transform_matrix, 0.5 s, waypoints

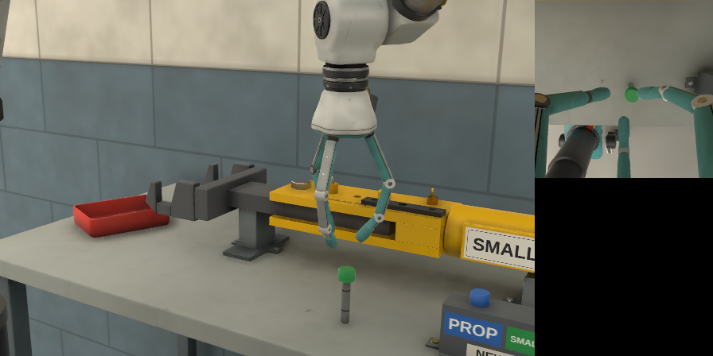R 437 -249 131, 5 2 -100, -49 -87 -4, 40, tips 0 -27 199, 23 13 199, -23 13 200. Base. Camera -342 -616 420, 82 52 -24, 53 -85 1
matrix: 0.871 -0.488 0.054 0.437 -0.490 -0.872 0.020 -0.249 0.038 -0.044 -0.998 0.131; gripper: 0.040; thumb: 0.000 -0.027 0.199; index: 0.023 0.013 0.199; middle: -0.023 0.013 0.200
base: 0.000 0.000 0.000

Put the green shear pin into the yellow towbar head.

matrix: 0.872 -0.489 0.012 0.434 -0.489 -0.872 0.005 -0.263 0.008 -0.010 -1.000 0.126; gripper: 0.039
